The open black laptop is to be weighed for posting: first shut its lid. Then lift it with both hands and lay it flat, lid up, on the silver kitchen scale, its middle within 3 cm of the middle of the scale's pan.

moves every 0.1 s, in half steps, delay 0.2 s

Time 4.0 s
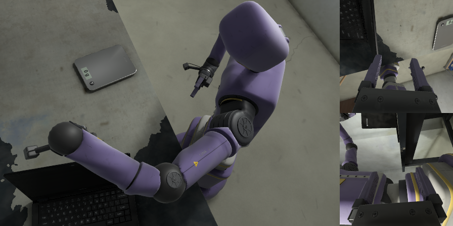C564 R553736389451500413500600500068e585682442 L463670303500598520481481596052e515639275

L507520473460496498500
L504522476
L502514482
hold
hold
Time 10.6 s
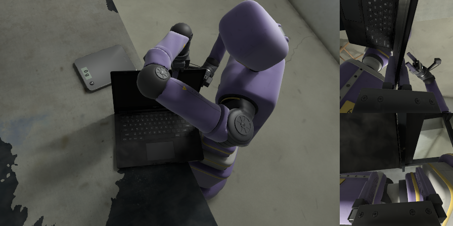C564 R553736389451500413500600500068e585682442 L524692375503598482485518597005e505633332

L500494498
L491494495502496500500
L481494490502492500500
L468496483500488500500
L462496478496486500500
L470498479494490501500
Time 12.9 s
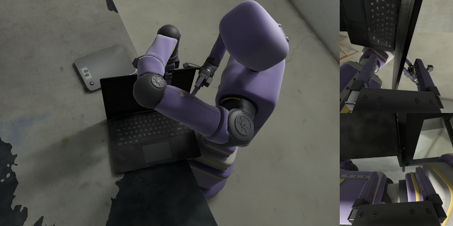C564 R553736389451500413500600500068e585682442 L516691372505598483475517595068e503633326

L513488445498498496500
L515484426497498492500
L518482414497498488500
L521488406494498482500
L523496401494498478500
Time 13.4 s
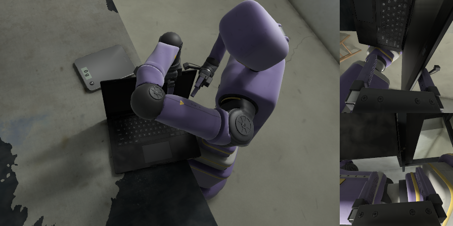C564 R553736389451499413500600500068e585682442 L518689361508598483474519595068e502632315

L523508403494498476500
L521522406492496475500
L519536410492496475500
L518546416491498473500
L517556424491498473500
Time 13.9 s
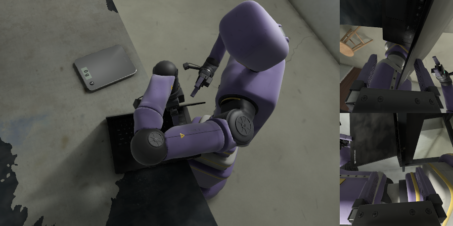C564 R553736389451500413500600500068e585682442 L524690336528594479477528593068e505638290

L514566432494498476500
L512574441494498478500e519536468
L511580449494498482500
L508578461495498486500
L505570471495498490500
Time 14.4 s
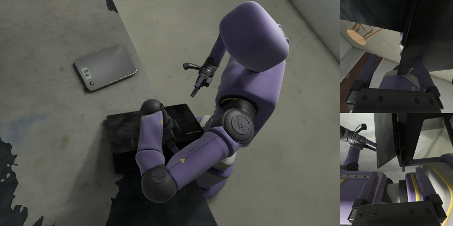C564 R553736389451500413500600500068e585682442 L528707316550583475482538591068e512650275

L504556482498500496500
L503540490500500500500e500524502
L502530496
L502528498500500500500
L502518498
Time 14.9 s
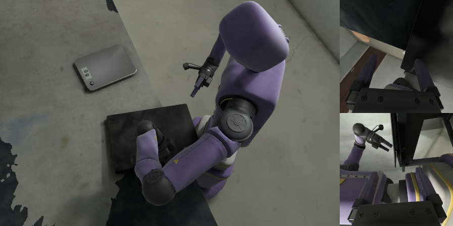C564 R553736389451500413500600500068e585682442 L530724309558577474485542590068e513659275

L502508498
hold
hold
R487500489500494500500 L508486497499492494500
R471498475500490500500 L515472492496482484500
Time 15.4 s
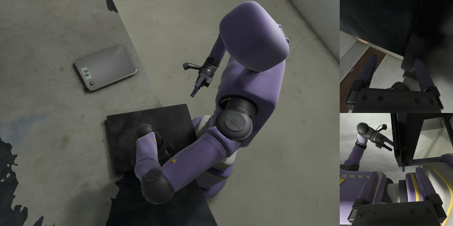C564 R553736389451500413500600500068e585682442 L530729309558577474485542590068e512661276

R452498456500488500500 L528460481493470473500
R438498444502488500500 L539450472493460465500
R449498447502492500500 L538448474494454460500
R468498461500496500500 L530452483496450458500
R486498481e479502492 L525456490498450460500
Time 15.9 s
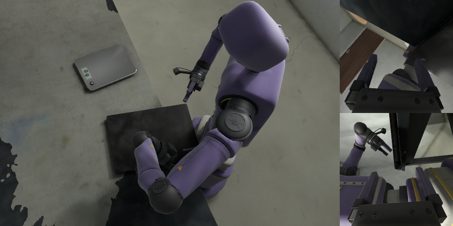C564 R542736380459500409500600500068e577685440 L535721305575564486474549584068e518659269

L520460494500450462500
L514466499501448464500
L510470501502446464500
L508474503503446466500
L505478506505446469500
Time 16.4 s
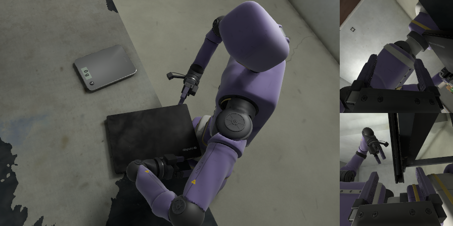C564 R538736375461500408500600500068e573686438 L541710302591536523459560569068e530658261

L503482508507446471500
L503484508507444471500
L505488508507444471500
L507492509509444473500e512492495
Re498498498 L509494509510444475500e504492498
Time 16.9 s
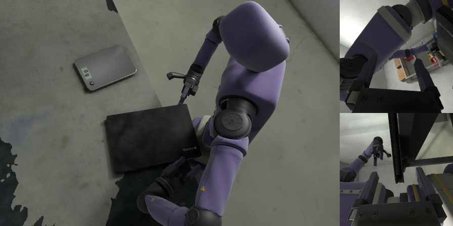C564 R538736375461500408500600500068e573686438 L542704304569504572448572545068e539656256

L511498507510444475500e498498498
L515502509512446475500e490510501
L521506508512446475500e485528508
L529510507513446473500e483544514
L537514504513446471500e491562513
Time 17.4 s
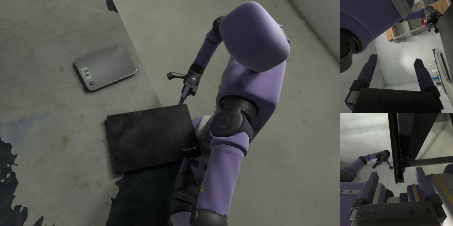C564 R538736375461500408500600500068e573686438 L544703306526485596448581527068e541656256

L547522506511448467500e510582515
L555534505511452465500e534592519
L559552508506456459500e558592520
L560572514499464452500e575580523
L533592525490474455500
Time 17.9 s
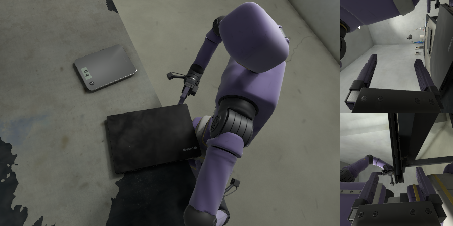C564 R538736375461500408500600500068e573686438 L555709308464474590465593514068e542675260

L503602530480486462500
L486582525484494475500
L480552518493498489500
L487524509
hold
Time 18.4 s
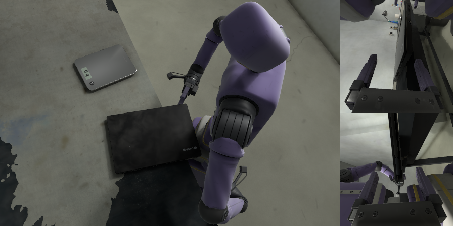C564 R538736375461500408500600500068e573686438 L560732314439498580498600501068e554691267

hold
hold
R494500484 L493500513
R489500469500498500500 L482500526
R482498456 L474502539498502500500
R479498448 L470502547
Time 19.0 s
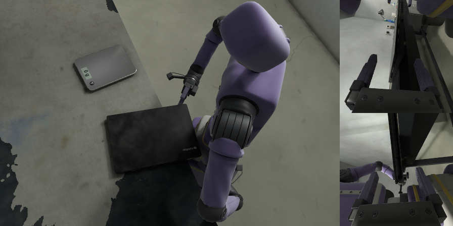C564 R538736373461500408500600500068e573687437 L558736316439500580500600500068e553692268

R481500452 L474500543
R488500463 L479500532
R494498480 L490500517
hold
hold
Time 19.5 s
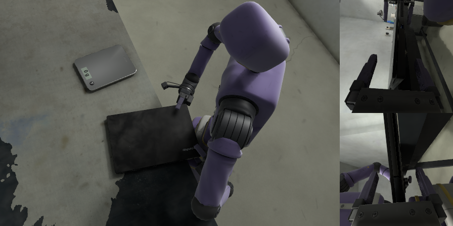C564 R533736361462500408500600500068e569691432 L550736327440501580500600499068e549693269

hold
hold
hold
L500500500
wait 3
R500498498500500500460 L502500498500500500460
R500498498500500500460 L502500498500500500460
R500500498500500500460 L502500500500500500460
R500500498500500500460 L502500500500500500460
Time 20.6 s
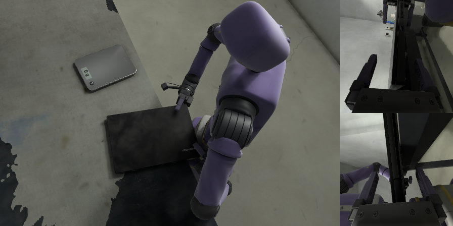C564 R533736361462500408500600500068e569691432 L550736327440501580500600499068e549693270

R500498498502500500460 L500500500500500500460
R500498498500500500472 L500500500500500500464
hold
R502496498500500500500
hold
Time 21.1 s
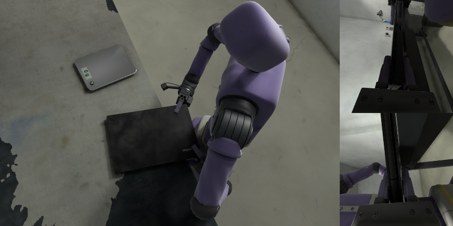C564 R532737361462500408500600500020e569691432 L549736328440501580500600499020e549693270

hold
R502490498 L502494498
R502484498498500502500 L502486500498500502500
R500472500 L502476500497498506500
R500460498497500508500 L502466500
R500454498493502511500 L500460498497502512500
